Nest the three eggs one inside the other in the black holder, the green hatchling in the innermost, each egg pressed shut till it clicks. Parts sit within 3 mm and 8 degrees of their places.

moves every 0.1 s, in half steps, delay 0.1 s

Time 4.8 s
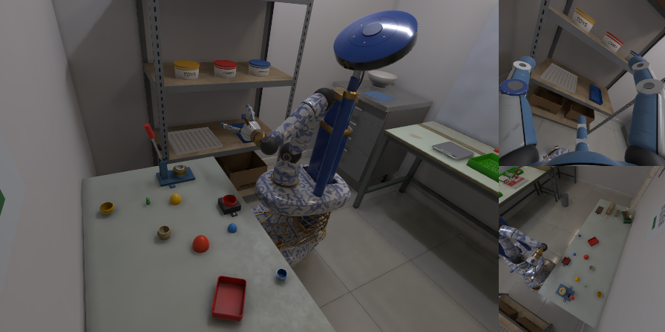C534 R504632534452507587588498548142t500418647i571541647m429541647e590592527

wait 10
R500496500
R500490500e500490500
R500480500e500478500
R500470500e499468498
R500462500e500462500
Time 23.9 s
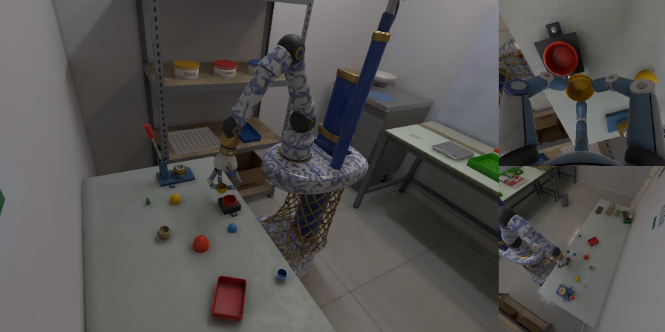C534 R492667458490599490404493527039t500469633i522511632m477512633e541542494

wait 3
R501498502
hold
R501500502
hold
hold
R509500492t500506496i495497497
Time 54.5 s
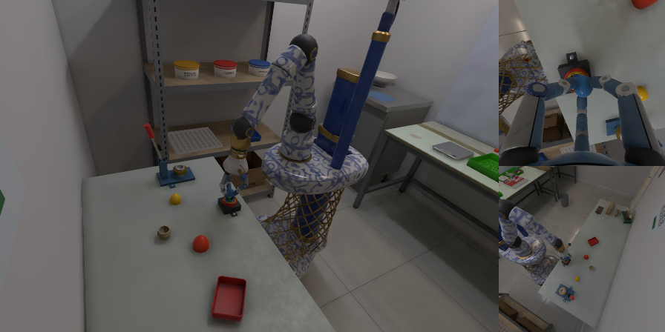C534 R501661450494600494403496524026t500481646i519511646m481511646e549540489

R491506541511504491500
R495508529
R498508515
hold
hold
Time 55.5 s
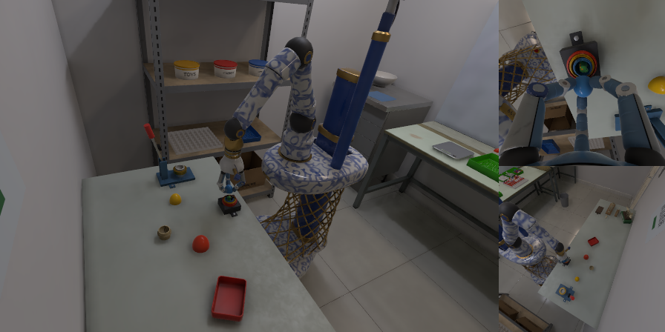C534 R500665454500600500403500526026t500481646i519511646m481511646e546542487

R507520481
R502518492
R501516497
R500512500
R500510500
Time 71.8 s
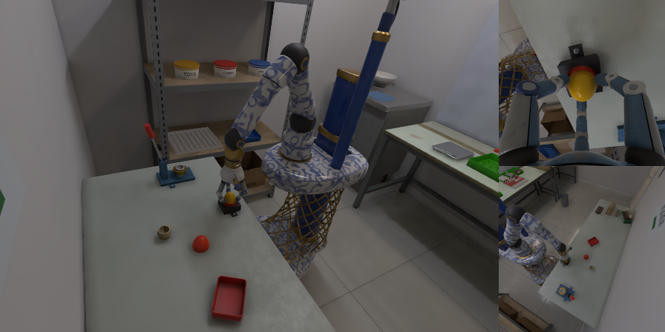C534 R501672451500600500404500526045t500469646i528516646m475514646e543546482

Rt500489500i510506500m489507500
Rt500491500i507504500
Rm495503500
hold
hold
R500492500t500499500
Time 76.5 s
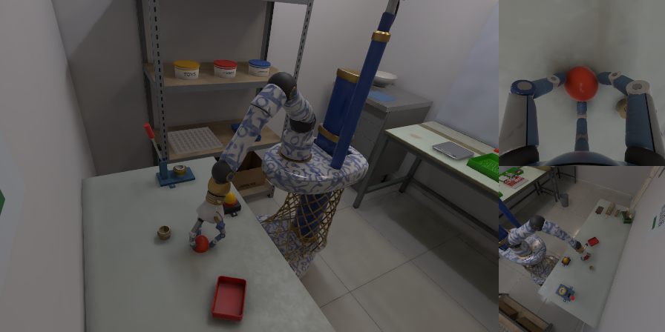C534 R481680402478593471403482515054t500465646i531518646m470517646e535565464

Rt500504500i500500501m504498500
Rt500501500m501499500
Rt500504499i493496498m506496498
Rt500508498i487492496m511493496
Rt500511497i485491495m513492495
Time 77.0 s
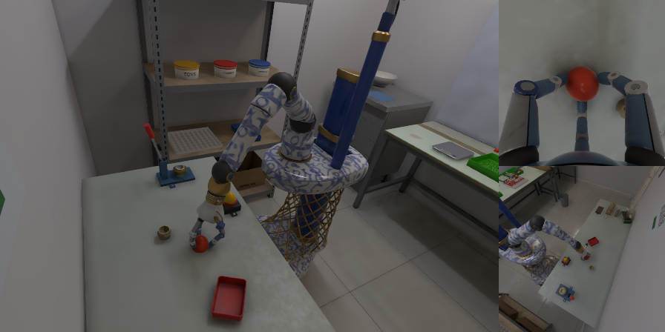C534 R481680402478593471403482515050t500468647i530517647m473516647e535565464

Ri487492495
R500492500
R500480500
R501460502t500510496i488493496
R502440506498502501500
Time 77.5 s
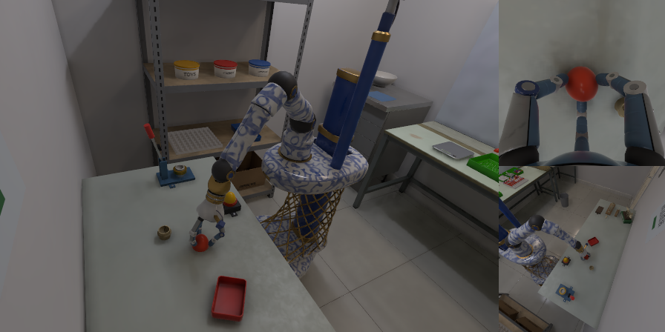C534 R481677402478593471403482515046t500469647i528516646m474515646e536562465

R504428521497502502500
R509426541494504506500
R512434564494506506500
R518450585496506505500
R519470601499508503500
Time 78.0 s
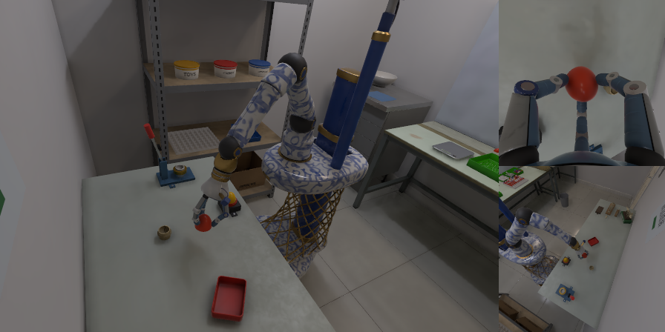C534 R483660410474591468404479519046t500469646i528516646m474515646e542550476

R520484608502508499500
R522494609507508496500
R520500610508508495500
R520502603508508495500
R516502594506506494500
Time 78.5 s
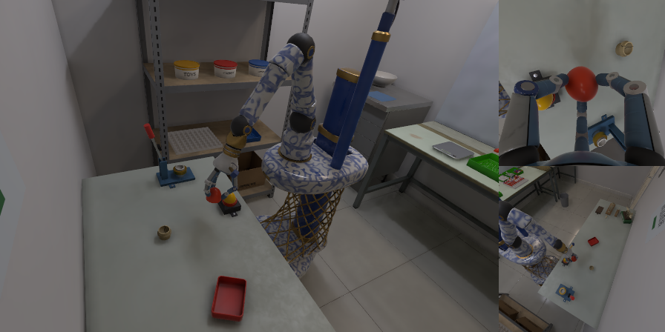C534 R489656439472592471406479525046t500469646i527516646m474515646e549539493

R515504580504504495500
R511506566502502496500
R508508547502502496500
R505510530
R502508515
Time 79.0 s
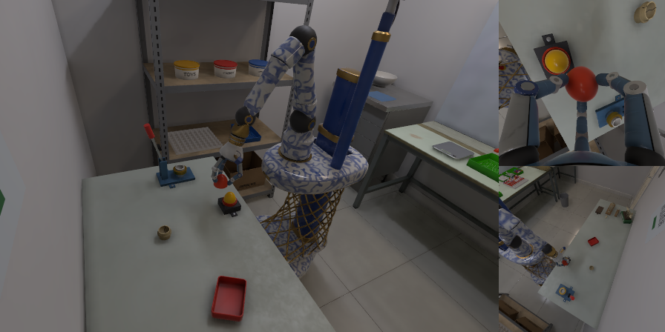C534 R493657458474593474406482528046t500469646i527516646m474515646e551535504

R502504506
hold
hold
R512502490
R526506477
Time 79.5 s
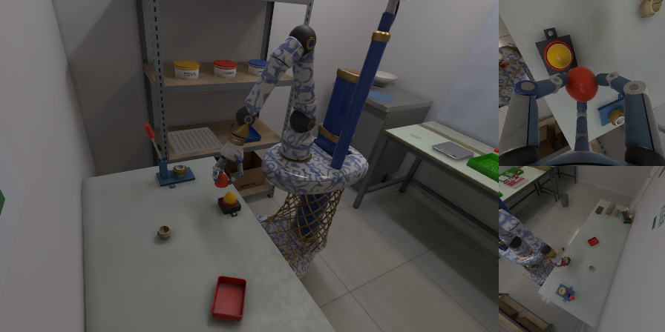C534 R493658460475593475406482528046t500469646i527516646m474515646e551535505

R535516466
R537526465
R531534474
R520538483
R509532492
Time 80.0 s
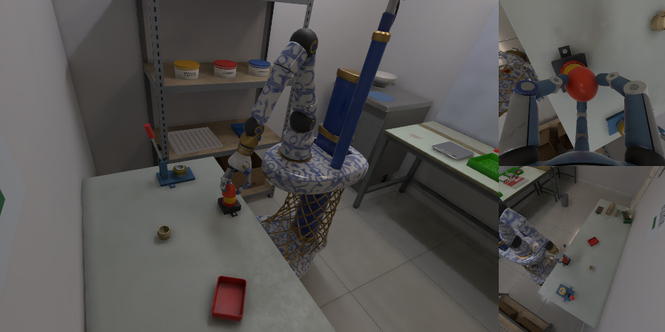C534 R502664453475594475406482528046t500469646i528516646m474515646e551537498

R503524498
R500518500
R500514500
R500510500
R500508500
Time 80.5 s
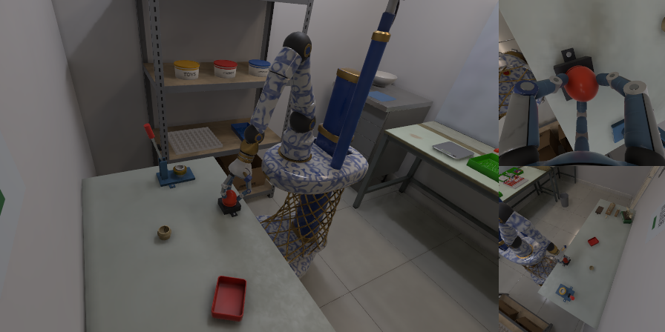C534 R502670452475593475406482528047t500468646i528517646m474515646e546539494

R500512500
R500516500
R498520501
R498524501
hold
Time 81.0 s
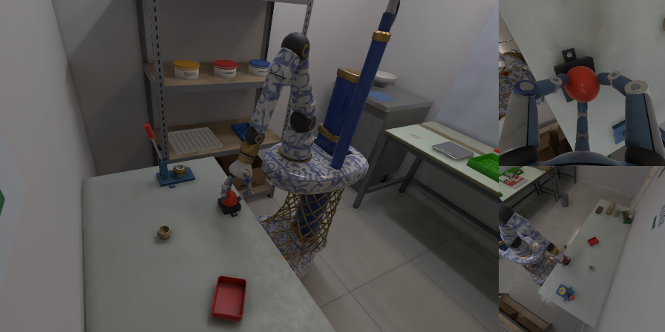C534 R503671452474593474406482529048t500469645i530518646m475516645e544540494

R497518499
R497510499
R497500499
R497494499
R499490498500500500500
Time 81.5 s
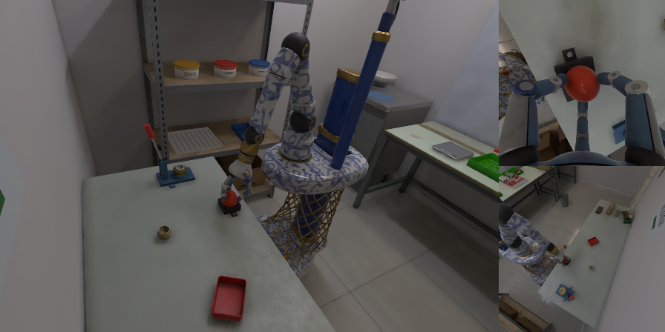C534 R502671452475593475406482528048t500468645i530517646m475516645e545540494

R499486498
R500482500i488492496m513494495
R500484500
R500488500
hold
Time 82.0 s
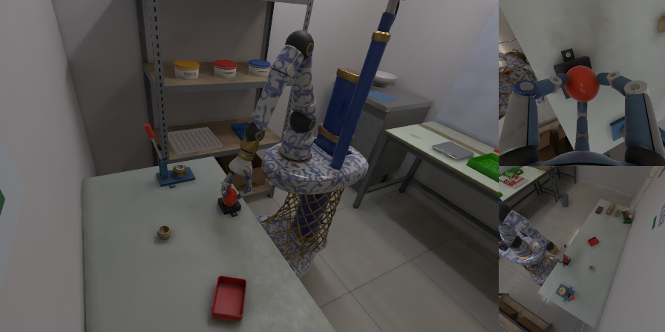C534 R502667452475593475406482529048t500468646i529517646m475516646e548538496

hold
hold
R500510500
R500520500
R500522500
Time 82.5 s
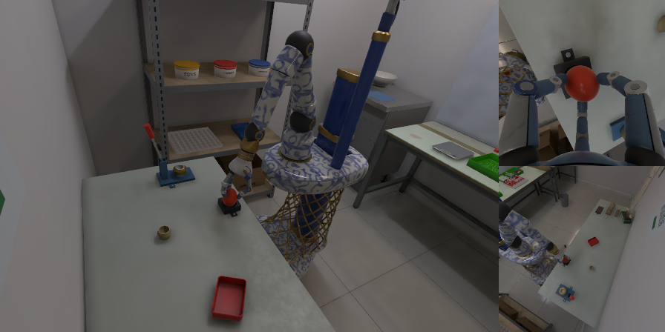C534 R502669452475593475406482528048t500468646i529517646m475516646e546539495

R500516500
R498508501
hold
hold
Rt500508498i491494498m509495497
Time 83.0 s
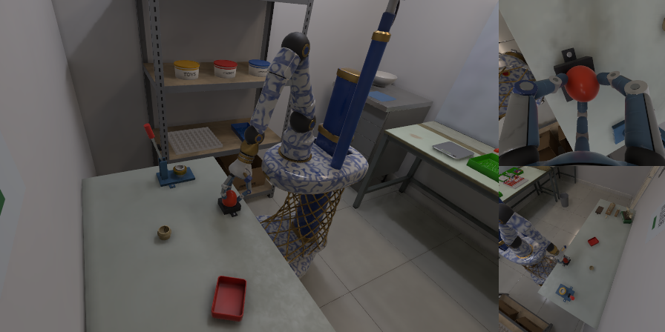C534 R502671452475593474406482528048t500468646i530516646m475515645e545540495

Rt500503499i497498499m503498499
Rt500499500i501500500m499500500
Rt500499500i501501500m499501500
Rt500499500i501501500m499501500
Rt500498500i502501500m498501500
Rt500494500i505503500m493504500
Rt500487500i509506500m486508500
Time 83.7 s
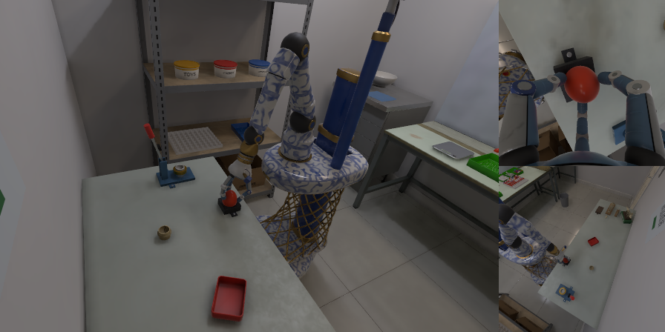C534 R502671452475593475406482528053t500465646i532518646m473517645e544540494

Rt500488501i508505501m487507501
Rt500493501m492504501
Rt500498500i503502500
hold
R500496500
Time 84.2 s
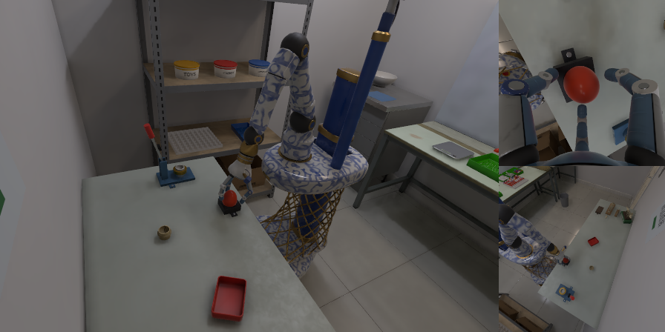C534 R502671452475593475406482528080t500452646i541524647m459524647e544540494

R500482500
R500464500
R501438502
R503418501
R504412502
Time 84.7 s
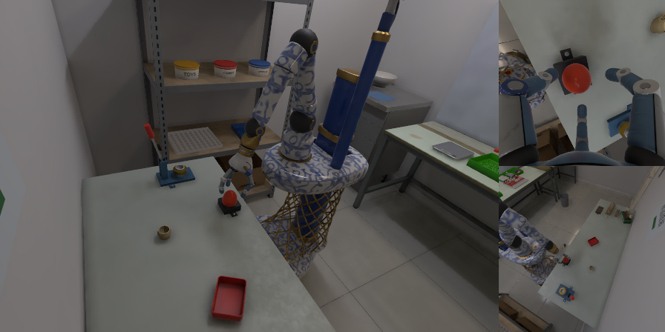C534 R502661452475593474406482528080t500452646i542524646m459524647e551537498

R505416504
R504430507
R504444507
R502462503
R502476503
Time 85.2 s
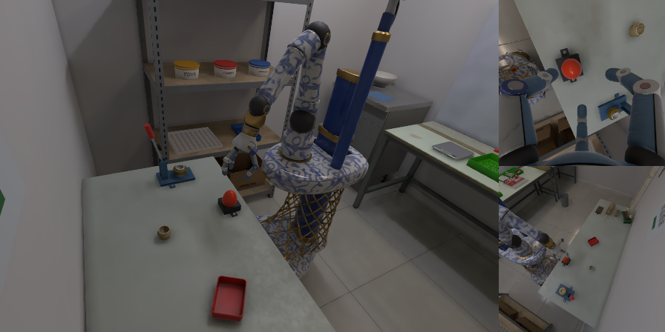C534 R504642453475593474406482529080t500452646i542524646m459524647e564532512

R501488502
hold
hold
hold
hold
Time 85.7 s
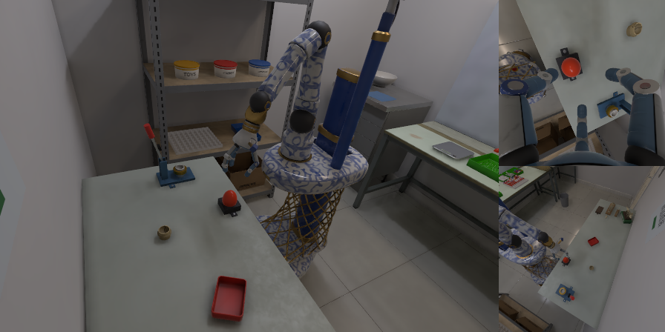C534 R504640454475593475406482528080t500452646i542524646m459524647e565531515

hold
hold
hold
hold
hold
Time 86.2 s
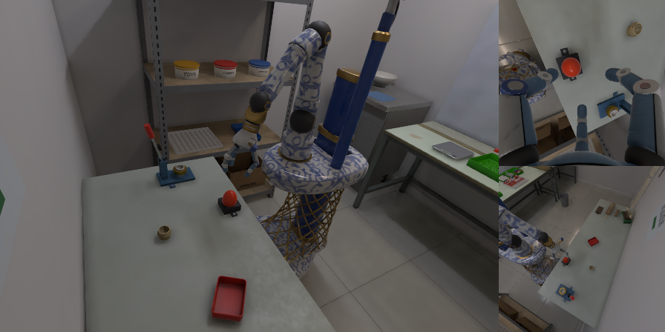C534 R504640454475593475406482528080t500452646i542524646m459524647e565531515

done
